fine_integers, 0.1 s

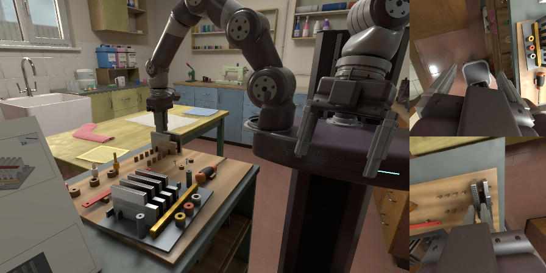R 13 -595 108, -1 1 -100, -100 4 1, 16. L 287 -39 215, 27 -11 -96, -40 -92 0, 94. Base. Camera 678 -71 365, -84 -43 -33, -46 89 1
1268,-59534,10820,21803,-22602,-172,1597,28720,-3874,21454,29886,-6203,4526,9400,0,0,0

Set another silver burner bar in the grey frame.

1240,-59733,8614,21810,-22611,18,1597,28739,-3898,21443,29892,-6203,4509,9400,-4,-4,0
